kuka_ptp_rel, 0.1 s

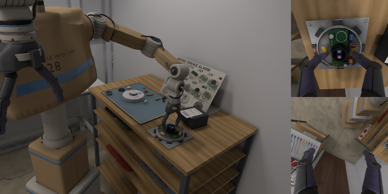R joints 151 41 -114 121 -84 47 73, 291 -288 464, 0 0 -100, 0 100 0, 126, tips 0 -74 146, 0 74 147. L joints 64 44 -87 69 -68 -12 -7, 402 390 55, 0 0 -100, 48 88 0, 65, tips 0 42 146, 0 -40 146. Torso joints 677. Base. Camera 666 -553 707, -36 82 -45, 90 43 5

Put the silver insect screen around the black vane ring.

L: PTP_REL {A1 0.70, A2 1.84, A3 0.77, A4 3.52, A5 -1.75, A6 -0.38, A7 1.72}
L: GRIP(65.7)
